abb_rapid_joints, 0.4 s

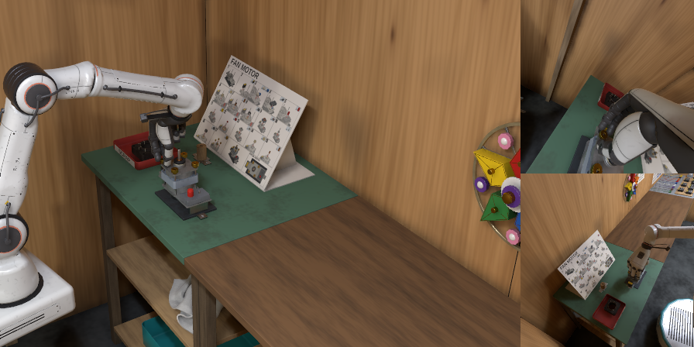R joints 10 14 96 18 82 -121, 599 51 130, 2 3 -100, 31 95 4, 18, tips 21 44 176, 34 83 178, 9 84 178, -14 57 94, -30 56 85. Torso joints 366. Camera -601 -1577 1217, 61 62 -49, 72 -69 2
MoveAbsJ [10.1,13.8,96.4,18.3,82.3,-121.2], vmax, fine, tool0;
g_MoveTo 17.9;
Set_thumb [21.3,44.1,176.5];
Set_index [34.3,82.9,178.5];
Set_middle [9.3,83.6,177.7];
Set_ring [-14.1,57.1,94.0];
Set_little [-30.1,55.5,84.9];
Set_torso [366.4];

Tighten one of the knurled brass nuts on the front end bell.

MoveAbsJ [10.2,13.8,96.4,18.4,82.2,-121.3], vmax, fine, tool0;
g_MoveTo 0.0;
Set_thumb [22.2,59.7,172.6];
Set_index [32.6,72.7,175.6];
Set_middle [8.3,75.1,175.3];
Set_ring [-14.1,57.1,90.0];
Set_little [-30.1,55.5,81.9];
